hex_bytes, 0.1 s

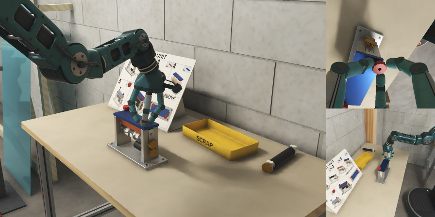R -59 400 1029, -16 98 -10, -83 -19 -53, 27, tips 0 -23 152, 18 10 152, -18 11 152. Base. Camera 552, 0 33 94, 100 0 0

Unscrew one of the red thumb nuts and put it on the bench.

8008008007E5769AADCA8800800800800800800800800800800800800
